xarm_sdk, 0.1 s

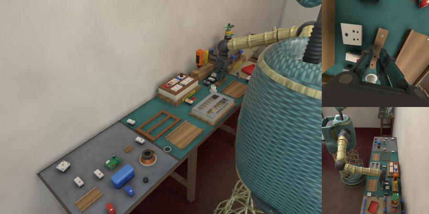R 538 -789 51, 0 0 -100, -98 18 -1, 18. Camera 63 655 933, 46 -65 -61, -84 -54 -6
arm.set_servo_cartesian([538.3, -789.3, 51.1, -179.7, -0.1, -100.2])
arm.set_gripper_position(133)

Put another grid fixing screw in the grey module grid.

arm.set_servo_cartesian([537.6, -789.7, 48.4, -179.7, -0.1, -100.2])
